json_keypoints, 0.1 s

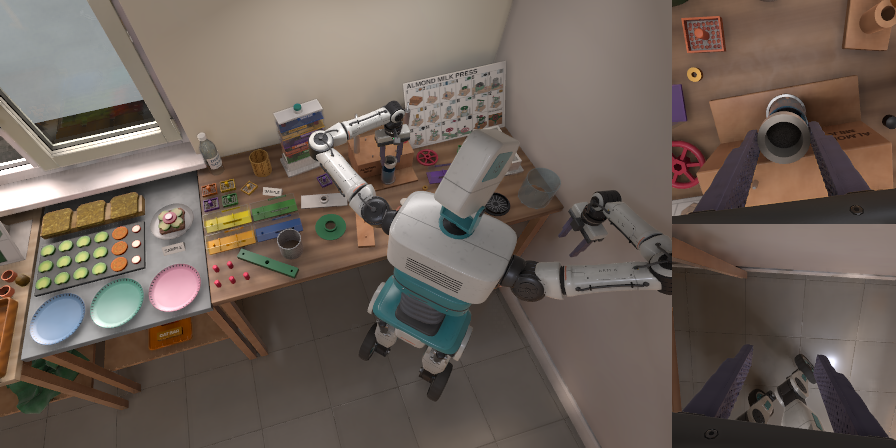R 383 -349 129, 0 0 -100, -75 -66 0, 70. L 430 374 136, 0 0 -100, -70 71 0, 55. Base. Camera -607 -68 1391, 44 32 -84, 52 -86 -5
{"right": {"points": [382.7, -349.1, 248.6, 416.6, -319.4, 128.7, 349.2, -378.8, 128.6]}, "left": {"points": [430.2, 374.7, 256.3, 403.8, 401.0, 136.2, 456.5, 347.5, 136.4]}, "base": [0.0, 0.0, 0.000]}

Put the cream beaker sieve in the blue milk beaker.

{"right": {"points": [382.5, -349.2, 248.6, 416.5, -319.5, 128.7, 349.1, -378.9, 128.5]}, "left": {"points": [429.8, 378.1, 240.3, 405.2, 403.3, 120.3, 454.6, 353.3, 120.3]}, "base": [-0.1, 0.0, 0.000]}
